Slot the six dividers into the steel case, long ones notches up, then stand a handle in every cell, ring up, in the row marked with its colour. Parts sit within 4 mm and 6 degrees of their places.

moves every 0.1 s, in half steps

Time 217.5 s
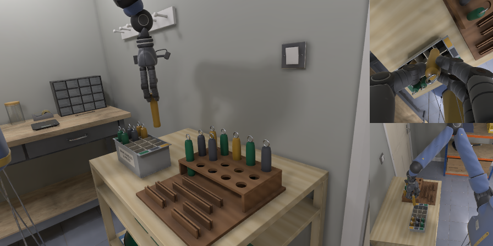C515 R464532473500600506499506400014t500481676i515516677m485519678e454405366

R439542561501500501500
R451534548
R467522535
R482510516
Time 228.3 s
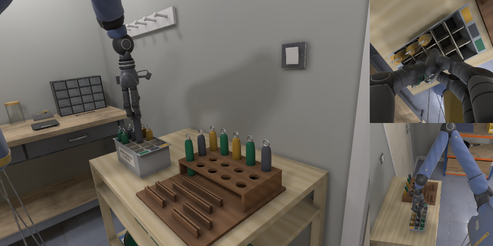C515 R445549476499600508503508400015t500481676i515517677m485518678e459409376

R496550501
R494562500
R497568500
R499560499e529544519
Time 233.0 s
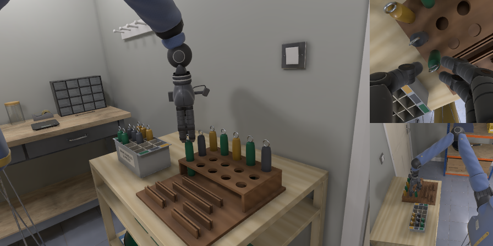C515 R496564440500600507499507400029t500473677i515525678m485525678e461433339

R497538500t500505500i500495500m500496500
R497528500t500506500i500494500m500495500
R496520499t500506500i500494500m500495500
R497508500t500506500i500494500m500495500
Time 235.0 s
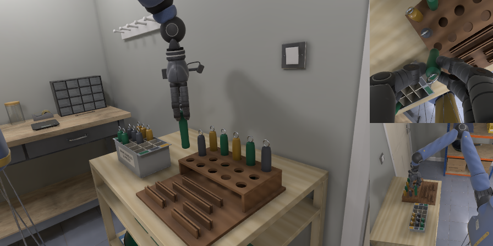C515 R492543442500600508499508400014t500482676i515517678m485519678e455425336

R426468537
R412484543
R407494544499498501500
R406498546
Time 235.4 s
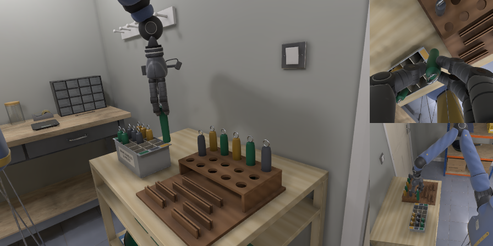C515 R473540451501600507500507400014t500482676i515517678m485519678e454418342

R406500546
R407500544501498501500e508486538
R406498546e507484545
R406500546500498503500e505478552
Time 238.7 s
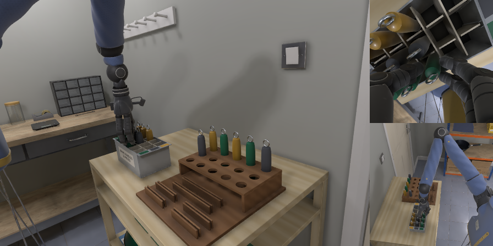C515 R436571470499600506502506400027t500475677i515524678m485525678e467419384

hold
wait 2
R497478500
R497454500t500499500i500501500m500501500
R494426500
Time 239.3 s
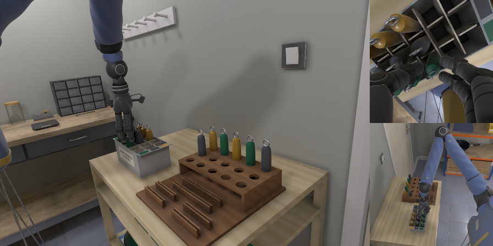C515 R436567470499600506502506400027t500475677i515524678m485525678e465416382

R496408499e471464450
R501404499t500499500e469468445
R510416496
R538436487
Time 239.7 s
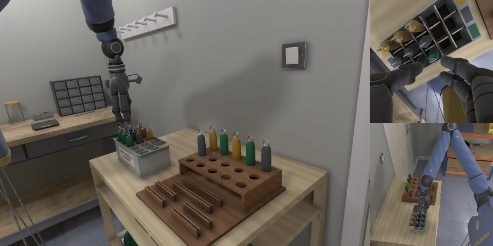C515 R437548469499600507502507400029t500473677i515525678m485526678e457408371

R565460479500502500500
R584484470500504500500
R594502466499504499500
R597508466499504499500e512540456
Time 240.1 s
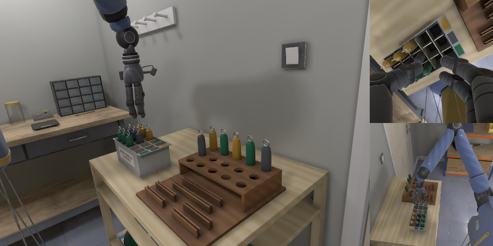C515 R455544463498600507500507400029t500473677i515525678m485526678e456412358

R594508466499504499500
R596510464500504497500
R597510463500506497500
R597510463
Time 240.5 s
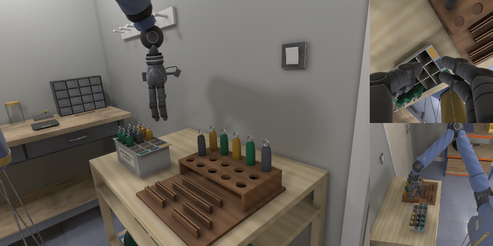C515 R476546456498600507496507400029t500473677i515525678m485526678e458419350

R597510466500504497500
R597510466500506497500e511528486
R597510466
R598512464499504496500
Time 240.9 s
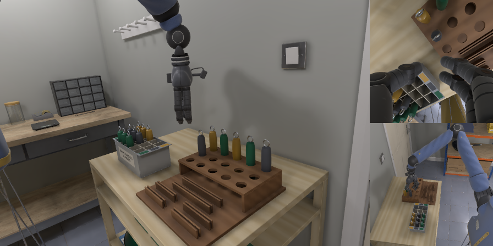C515 R498549448498600508493508401029t500473677i515525678m485526678e459424347

R596510464500506494500
R594508466
R597508466500504497500
R596510467500504497500e517520519
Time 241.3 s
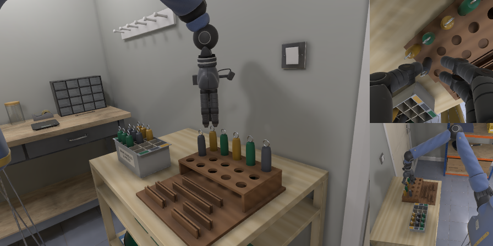C515 R519552440499600508490508401029t500473677i515525678m485526678e461426348

R589508469500504497500
R570506473
R548500482
R522500491
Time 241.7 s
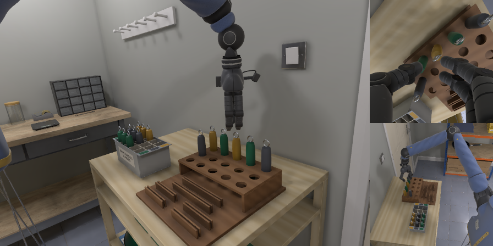C515 R534554435499600508489508401029t500473677i515525678m485526678e463428352

hold
R497496500
hold
R497500500
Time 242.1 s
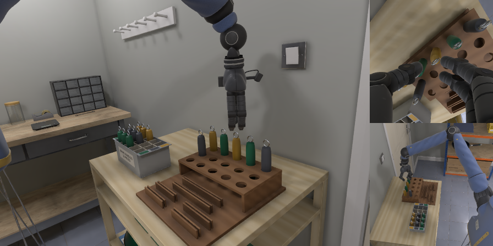C515 R536554434500600508488508401029t500473677i515525678m485526678e464428352

R496512499
R496526499
R497538497
R497544497
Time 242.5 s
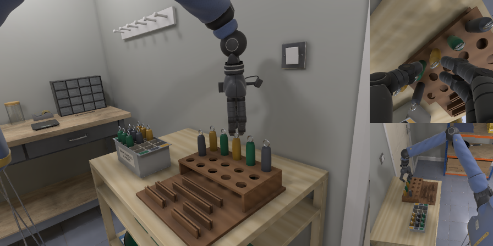C515 R536560434500600508489508401029t500473677i515525678m485526678e465430353

R497542497501502499500
R496538499t500505500i500495500m500495500
R496528499t500506500
R496520501t500506500i500495500m500494500
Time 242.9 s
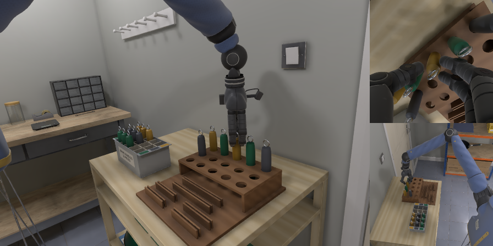C515 R536569433501600508488508401023t500477677i515522678m485523678e467434353

R496510501t500506500i500495500m500494500e510518504
Rt500506500i500495500m500494500
Rt500504498i500497499m500497499
Rt500510496i500493497m500493497
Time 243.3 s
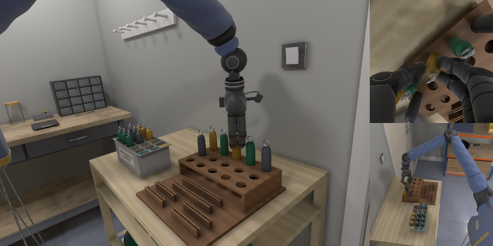C515 R536571434501600508488508401017t500480678i515520679m485520679e468435353

Rt500516493i500488495m500488495
Rt500517493i500488495m500487495
Rt500517493i500487495m500486495
hold
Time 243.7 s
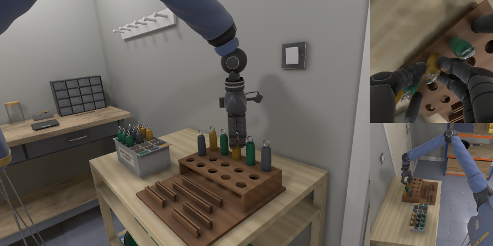C515 R536571434501600508488508401015t500481676i515518678m485519678e468436353

R497492500
R497474500i500488496
R496450499
R496420499
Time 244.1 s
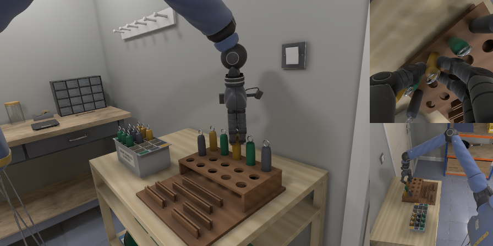C515 R536566434501600508488508401015t500481676i515518678m485519678e466433352

R496396499
R497388500e480460503
R496384501e480458506
R487386504e478454509
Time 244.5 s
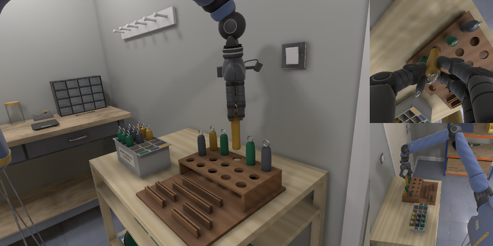C515 R536544433501600509488509401014t500481676i515518678m485519678e461424350

R476388510e476452510
R451408525e479460507
R427428538e482468505
R412454546e486478503
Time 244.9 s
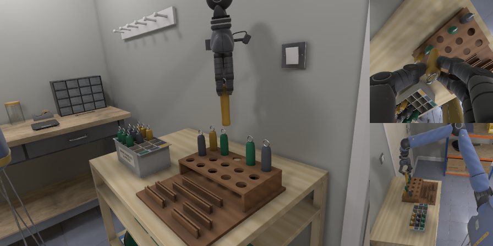C515 R527525438501600508488509401014t500481676i515518678m485519678e454414349

R403474551499500501500e492486503
R399490553e497492506
R398498554e500496508
R399508553500500503500e504500513
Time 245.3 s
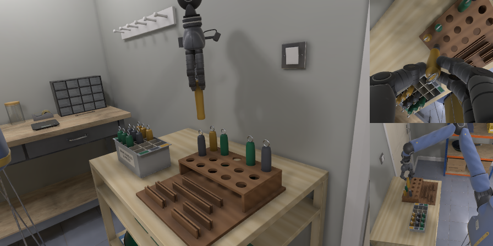C515 R507522450502600508488508401014t500481676i515518678m485519678e452411349

R398518551e509502517
R401530551500500503500e513506521
R405538550e518508528
R408544550e519510532
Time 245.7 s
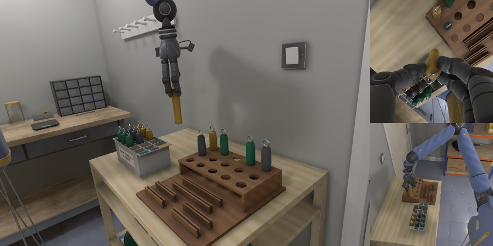C515 R486528461501600507488507401014t500481676i515518678m485519678e454410354

R408544550e519508538
R408544547e519508543
R413540544500500503500e519506546
R429534537
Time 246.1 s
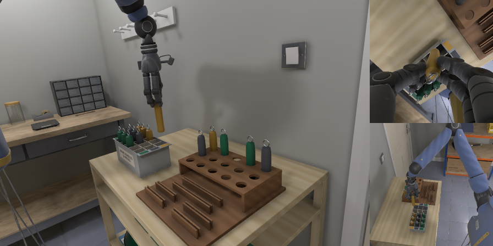C515 R467538471501600506487506401014t500481676i515518678m485519678e457409365

R448524528
R473510513
R489502503
hold
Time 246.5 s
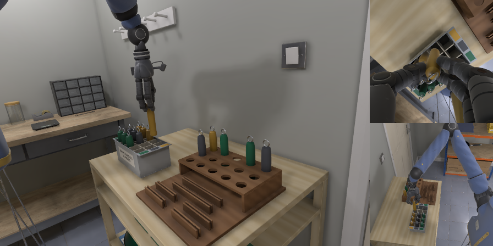C515 R461541475500600506487506401014t500482676i515518678m485519678e458409369

hold
R497512500500494500500
R496526499501490499500
R497534500501492499500
